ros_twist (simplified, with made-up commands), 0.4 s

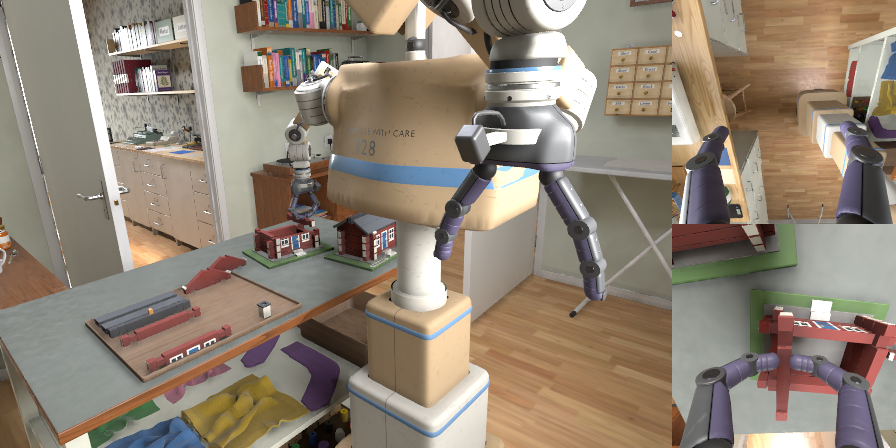R -196 -615 115, 0 1 -100, 100 -9 0, 10, tips 0 -13 131, 0 13 131. L 407 391 398, 0 0 -100, 0 -100 0, 126, tips 0 75 146, 0 -74 147. Base. Camera 809 569 575, -67 -68 -30, -70 71 -5

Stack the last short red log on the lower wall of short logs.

right_twist: {linear: {x: -0.022, y: -0.004, z: -0.021}, angular: {x: 0.00, y: 0.00, z: -0.11}}
right_gripper: {position: 0.000}
right_thumb: {thumb_x: 0.000, thumb_y: 0.000, thumb_z: 0.000}
right_index: {index_x: 0.000, index_y: 0.000, index_z: 0.000}
left_twist: {linear: {x: 0.001, y: -0.001, z: 0.000}, angular: {x: 0.00, y: 0.00, z: 0.00}}
left_gripper: {position: 0.126}
left_thumb: {thumb_x: 0.000, thumb_y: 0.000, thumb_z: 0.000}
left_index: {index_x: 0.000, index_y: 0.000, index_z: 0.000}
cmd_vel: {linear: {x: 0.000, y: 0.000}, angular: {z: 0.000}}
